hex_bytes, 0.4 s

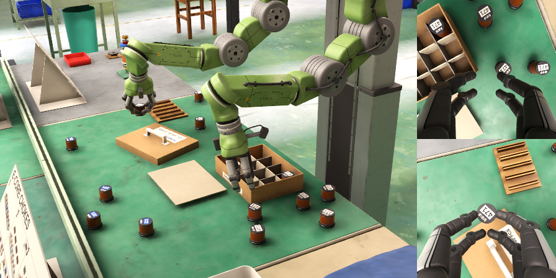R -267 678 1703, -10 90 42, 98 1 22, 30, tips 18 -22 147, 18 24 147, -18 9 142, -18 -9 142. L 61 689 1196, 21 98 0, -6 1 -100, 36, tips 18 26 147, 18 -26 147, -18 -25 146, -18 26 146. Base. Camera 779, -2 43 90, 100 5 0

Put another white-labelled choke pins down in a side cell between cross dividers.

475BB164073C80499EE278008008008008008008008008008008008008FDCE182E8406295FEB5A800800800800800800800800800800800800800800800
